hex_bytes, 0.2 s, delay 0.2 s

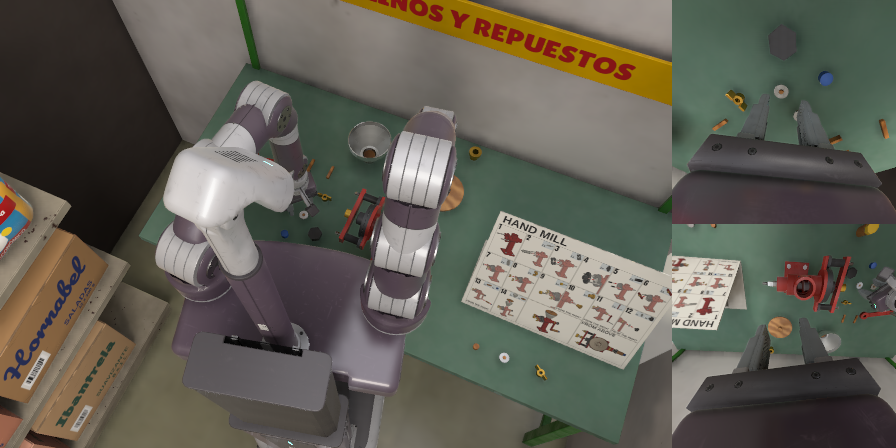R 135 1133 585, 0 100 0, -98 0 19, 43. L -154 1450 699, 0 100 0, -94 0 -34, 41. Base. Camera 1515, -4 91 41, 100 4 0

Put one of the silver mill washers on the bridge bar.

8038097FD8008008008C48057FC858800800800919800800800
